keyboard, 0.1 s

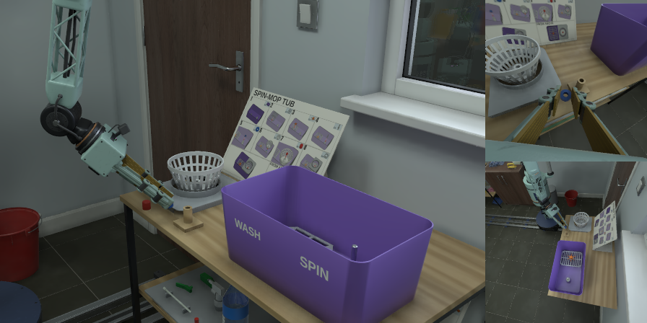R -211 621 1308, 70 71 11, 15 0 -99, 28. Base. Camera 691, 0 37 93, 100 -1 0

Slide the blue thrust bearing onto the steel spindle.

> d2 r14 s1 x28
